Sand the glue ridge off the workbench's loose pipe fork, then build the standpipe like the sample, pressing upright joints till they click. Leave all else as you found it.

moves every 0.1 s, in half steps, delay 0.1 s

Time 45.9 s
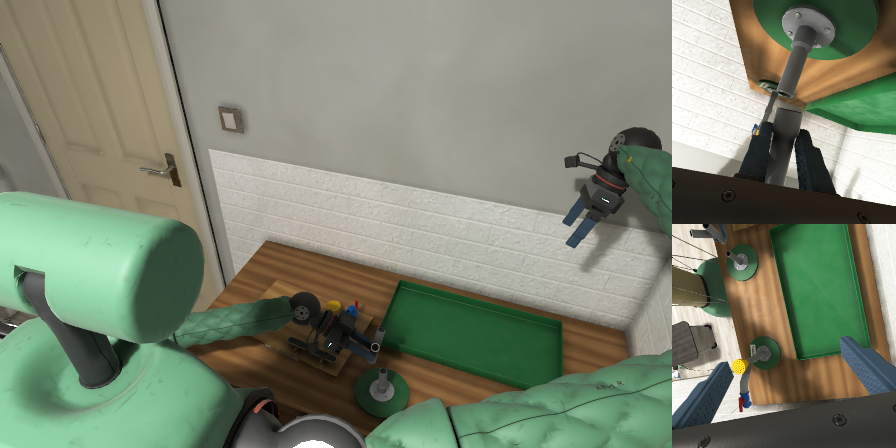C537 R630654444464593494537520591110e626609322 L524736424584540464535511593025e354731429

L519504481508516477500
L511510487506512483500
L502508494503506491500
hold
hold
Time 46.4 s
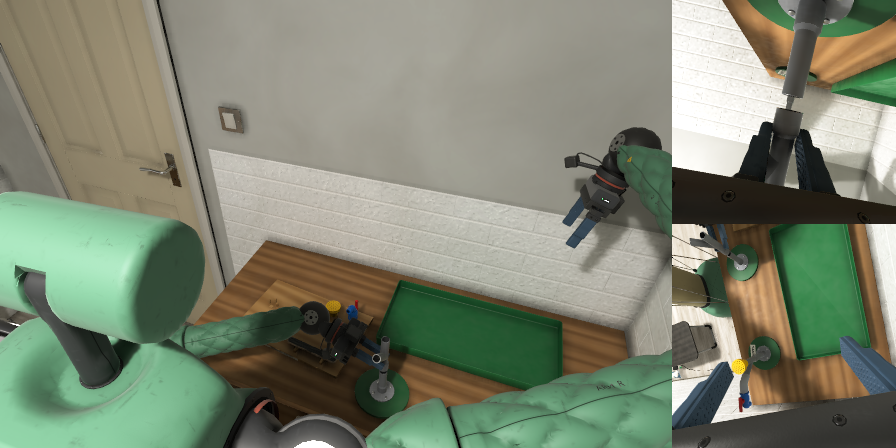C537 R630654445464593494537520591110e626609322 L528738421585528456546500589025e357736424

L497502497
L498508495499502502500
L499512496
L499510497500502500500
L497512497500506500500
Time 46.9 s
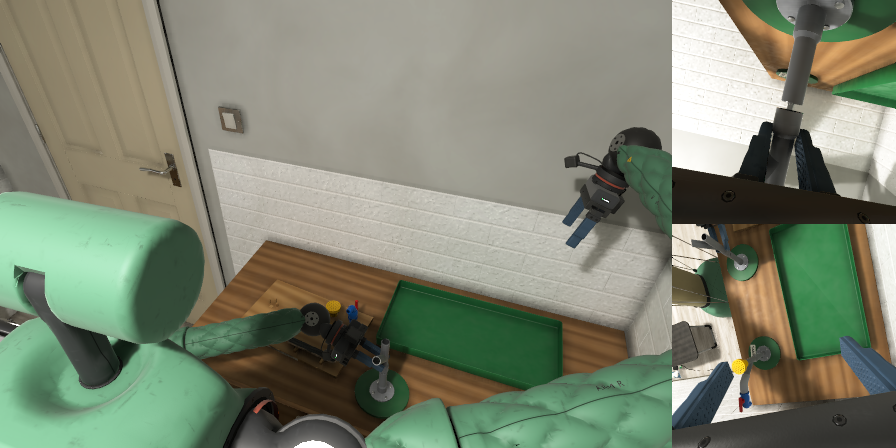C537 R630654445464593494537520591110e626609322 L528740420585529455547500588025e358737424

L496512499500510500500
L498514499500510500500
L496516499500510500500
L496518499500508500500
L496518499500506500500
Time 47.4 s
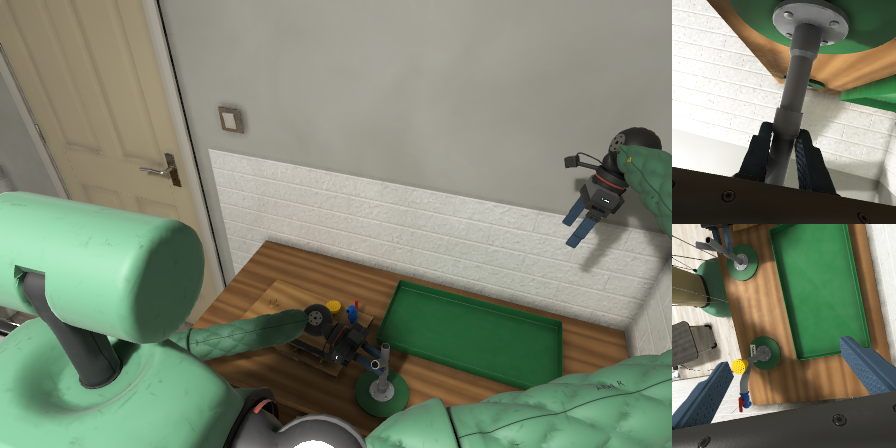C537 R630654445464593494537520591110e626609322 L528745420581529448554500584025e360737423

L498518499
L498520499e511502500
L498528499
L498532499
L498532499
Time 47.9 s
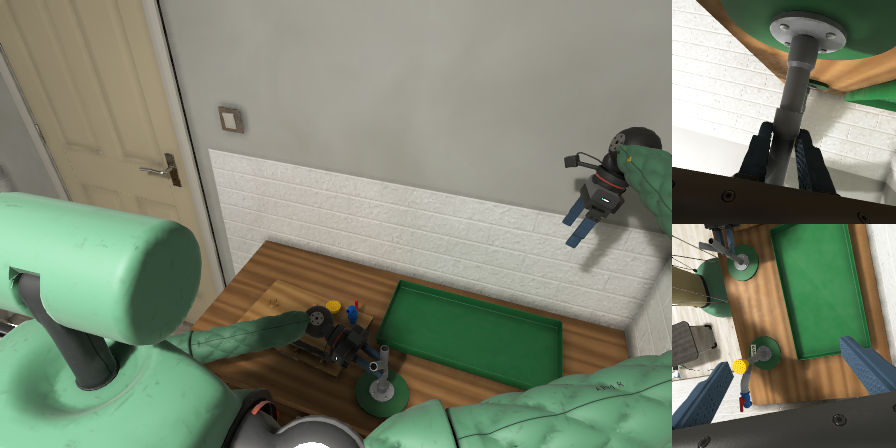C537 R629654444465593494537520591110e626609323 L528746420581526447555500583025e361739421

hold
hold
hold
L496516499
L496508499
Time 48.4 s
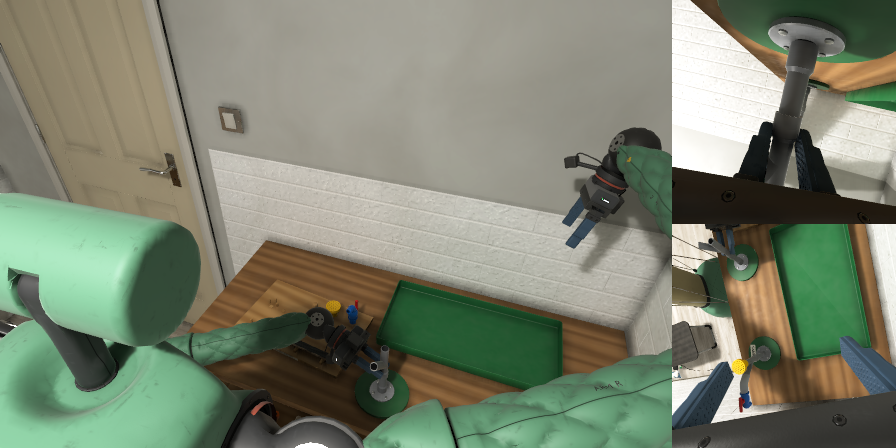C537 R630654444464593494537520591110e626609323 L528747420581526447555500583025e361739421

L498500499
L496492499
hold
hold
L496490499500500500516
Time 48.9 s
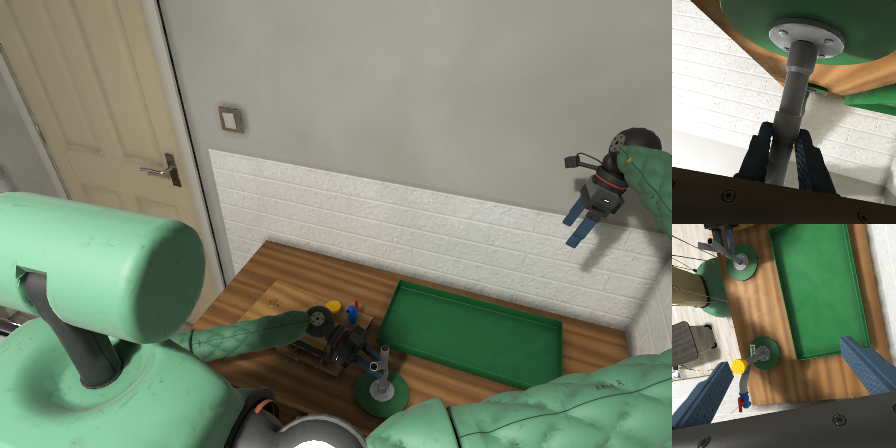C537 R630654445464593494537520591110e626609322 L528747420580529447555500583025e361738423

hold
hold
hold
hold
L501500498
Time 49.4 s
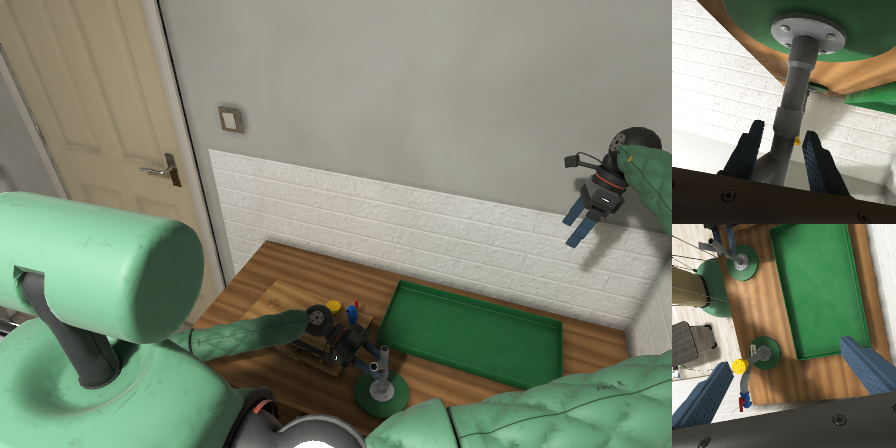C537 R630654444465593494537520591110e626609322 L528746420580529447555500583041e361737423

hold
hold
hold
hold
L477490511
L459486526501496503500
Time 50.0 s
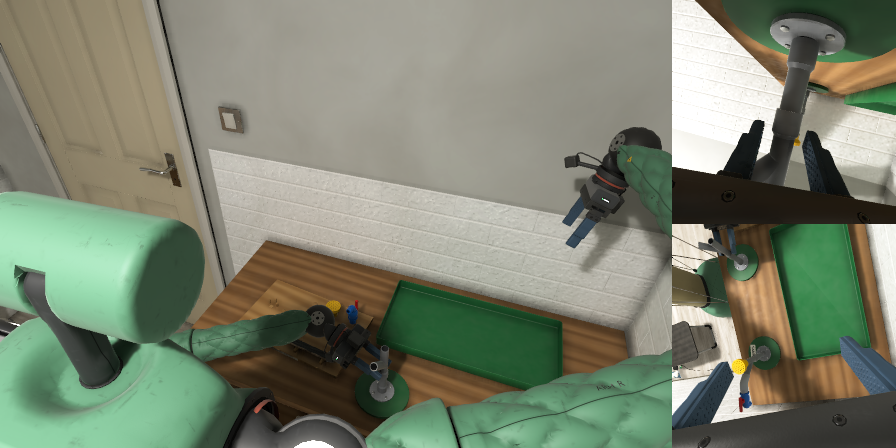C537 R630654445464593494537520591110e626609322 L527746421580529447555501583041e359737423

L459490532500488511500
L470496530500478519500e471466532
L478502531500472523500
L480504531499472525500
L480508533499472525500
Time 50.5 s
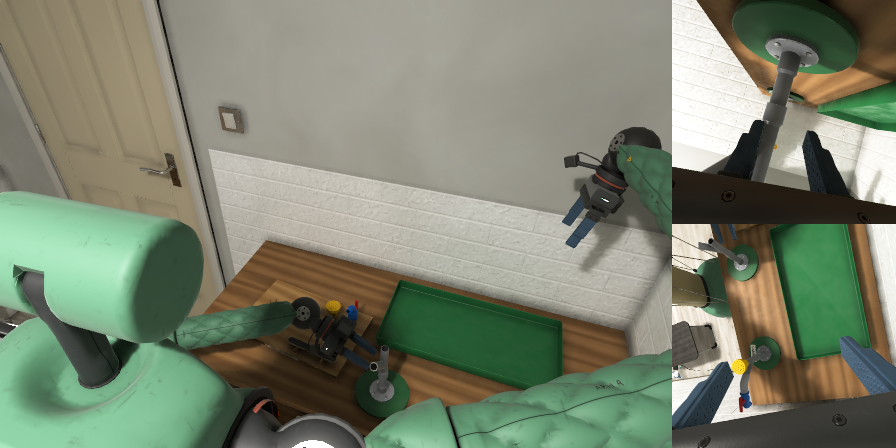C537 R630654445464593494537520591110e626609322 L520746429582542462538508592041e349729430

L478508539501472526503
L478510539499472525500
L477508541499472525500
L474510542499472525500
L472508543501472526500
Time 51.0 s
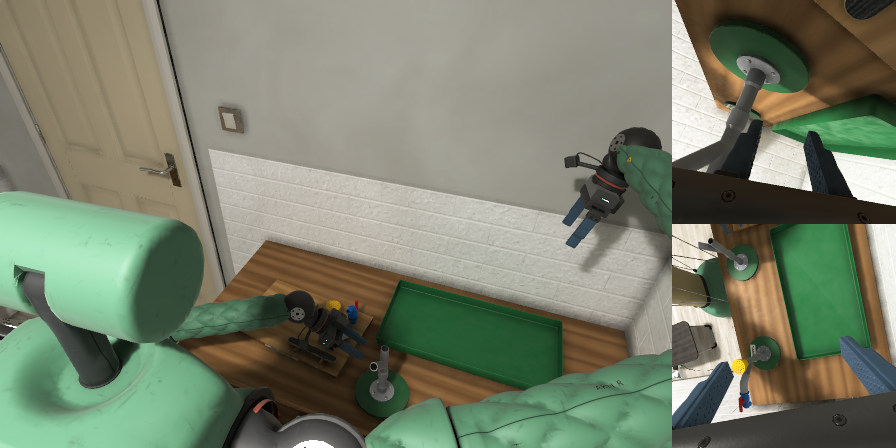C537 R630654445464593494537520591110e626609322 L513749441576563485508514599044e346724434

L472508543501472526500
L471508545499472525500
L469506544499472525500
L467504544499470525500
L469504540501472526500
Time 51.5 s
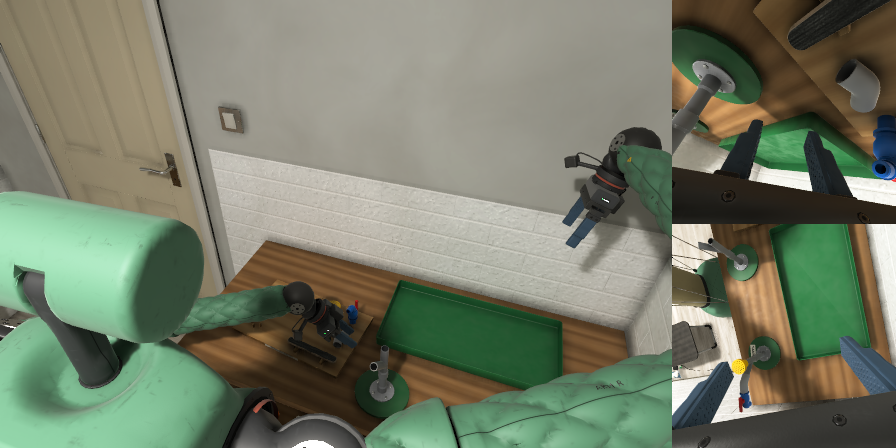C537 R630654445464593494537520591110e626609322 L507751452563578501481513597044e347722436

L469506538501472526500
L472506537499472525500
L473506533499472525500
L477508528501472526500
L482510521499474525500
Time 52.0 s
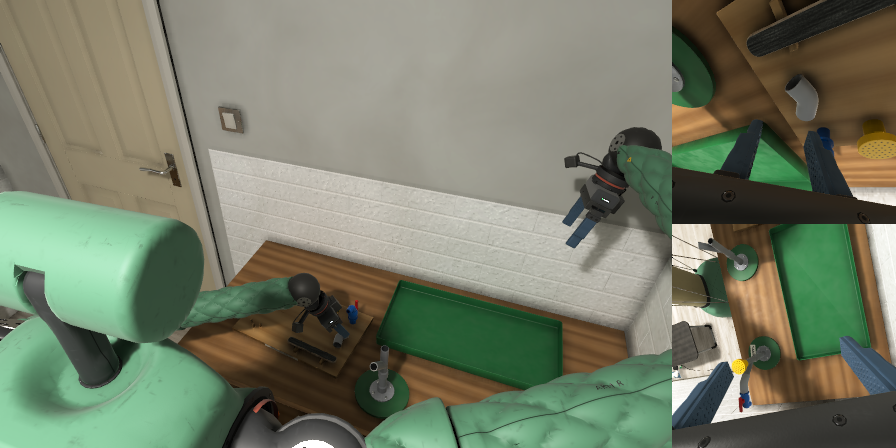C537 R630654445464593494537520591110e626609322 L500754462541590515455506589044e353720439

L487514519499478521500
L493514513501484515500
L496510505501492509500
hold
hold
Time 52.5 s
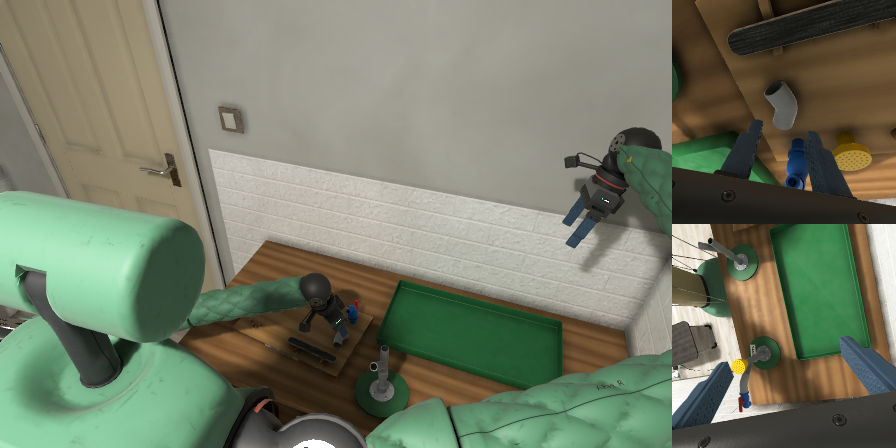C537 R630654445464593494537520591110e626609322 L498757465528594519444500583044e358720441

hold
hold
L504516501501498498500
L509532505
L510540508
L510536508
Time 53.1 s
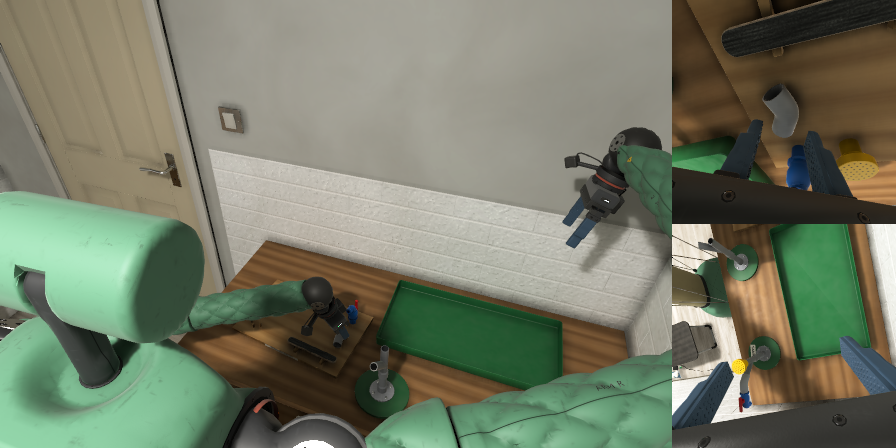C537 R630654445464593494537520591110e626609322 L500764466528594520443500582044e360722439

L509532505
L505522504500500500460
L501512503500500500460
L500504500500500500460
hold
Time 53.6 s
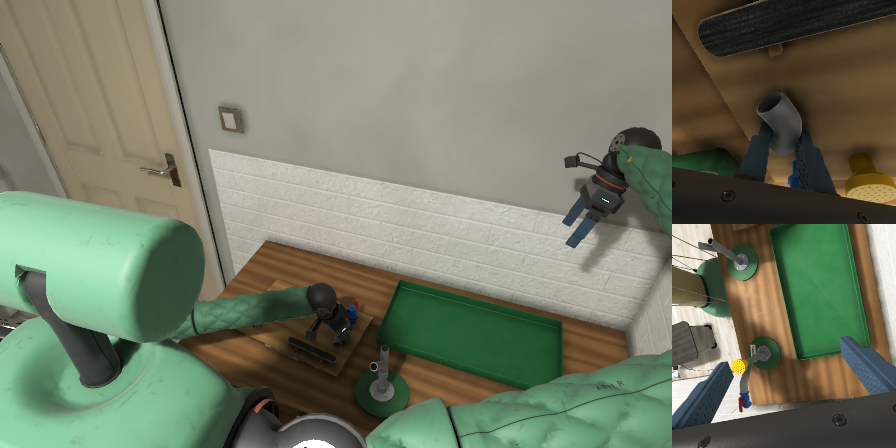C537 R630654444464593494537520591110e626609322 L502768467528594519443500582025e361724438

hold
hold
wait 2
L499482497503502497500
L499464496506508494500
L502452494513516488500
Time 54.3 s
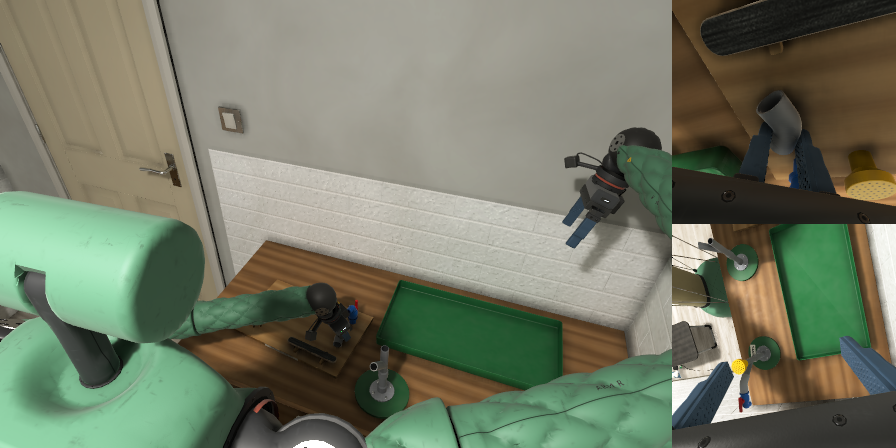C537 R630654445464593494537520591110e626609322 L502764467532592521447499584025e360723438

L503452491517522483500
L505452485520524480500
L506450483522526480500e471486504
L507448479522528480500e472484507
L508446477522526480500e473486505
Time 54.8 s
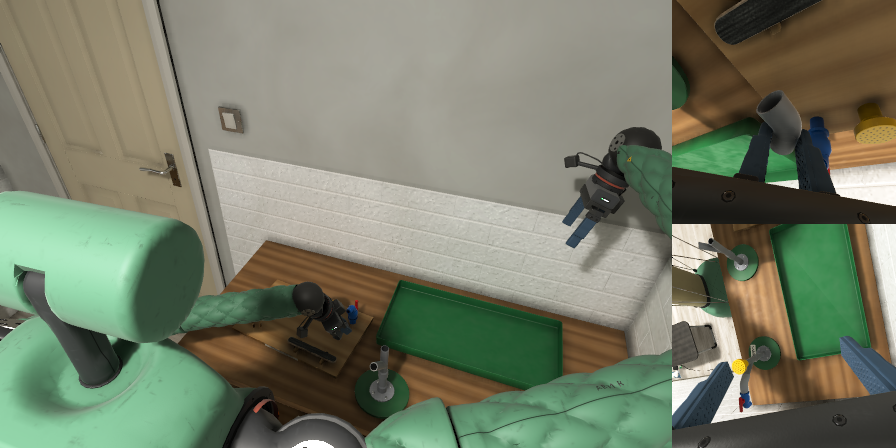C537 R630654444465593494537520591110e626609322 L504753463550582528465490593025e351720439

L509446474520526480500
L508444471520526480500
L507440469523528478500
L508440465523526478500
L506444464520526480500
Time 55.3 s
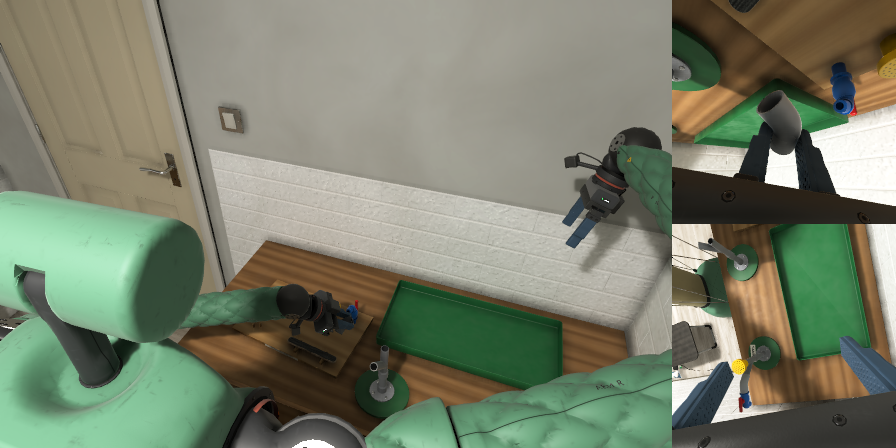C537 R630654444464593494537520591110e626609322 L507738456571565528484476596025e342717439

L508444460520526480500
L508446460522526480500
L508448458522526480500
L507450456522526480500
L505452457522526480500
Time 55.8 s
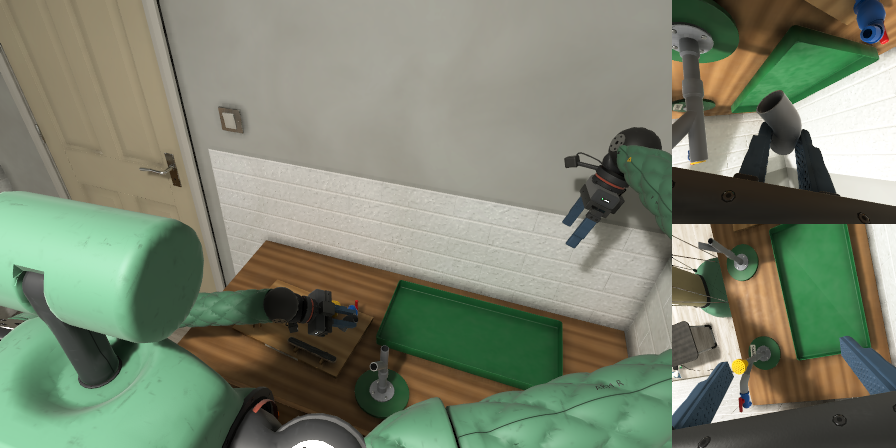C537 R630654445464593494537520591110e626609322 L509725445586546520501459591025e337714439

L505456455520528480500
L506458453520528480500
L504464453520526480500
L504466453522526480500
L504470453522526480500
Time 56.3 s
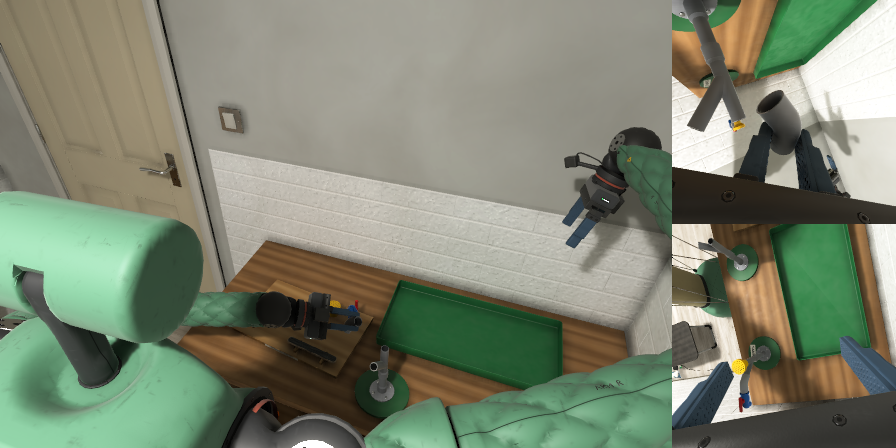C537 R630654445464593494537520591110e626609322 L511714432597525503514439578025e333709442

L502474452520526480500
L503478450520528480500
L503482450522528480500
L502486454522526480500
L500488453522526480500
